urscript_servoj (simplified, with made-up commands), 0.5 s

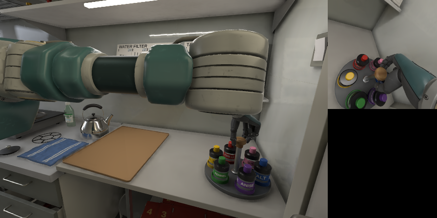R joints 73 94 -86 91 62 -52 52, 451 -612 1022, -1 0 -100, 73 -69 -1, 51, tips 15 13 124, 24 80 125, 6 80 125, -10 40 66, -21 40 59. Torso joints 786. Base. Camera -174 -502 1303, 92 29 -27, 31 -95 0
servoj([1.2760, 1.6431, -1.4924, 1.5806, 1.0755, -0.9091, 0.9155])
rq_move(119)
set_thumb([0.015, 0.013, 0.124])
set_index([0.024, 0.080, 0.125])
set_middle([0.006, 0.080, 0.125])
set_ring([-0.010, 0.040, 0.066])
set_little([-0.021, 0.040, 0.059])
set_torso([0.786])
set_base([0.000, 0.000, 0.0000])

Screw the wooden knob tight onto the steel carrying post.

servoj([1.2705, 1.6450, -1.5000, 1.3413, 1.8920, -0.7444, -0.4105])
rq_move(117)
set_index([0.023, 0.080, 0.125])
set_little([-0.021, 0.039, 0.060])
set_base([0.000, 0.000, 0.0002])
